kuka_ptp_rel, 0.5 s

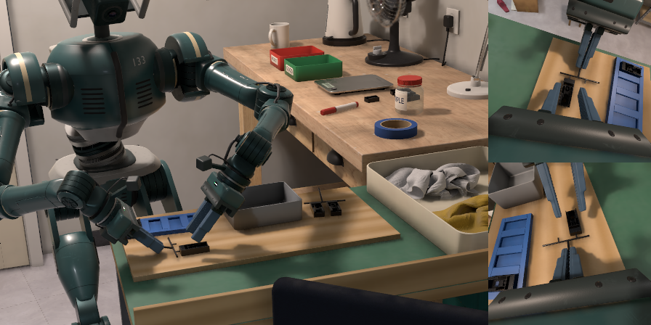R joints 48 25 -40 82 -100 77 -48, 547 -60 831, 10 70 -71, 99 -15 0, 3. L joints 79 20 -81 58 -65 70 -65, 575 18 857, -8 -63 -77, -99 11 2, 34. Torso joints 305. Base. Camera 2033 -489 1539, -87 37 -33, 41 91 -5

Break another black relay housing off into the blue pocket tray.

R: PTP_REL {A1 0.01, A2 -0.01, A3 0.00, A4 -0.06, A5 0.01, A6 0.00, A7 -0.03}
R: GRIP(0.0)
L: PTP_REL {A1 -0.47, A2 -1.44, A3 0.43, A4 -3.19, A5 0.68, A6 1.44, A7 -3.32}
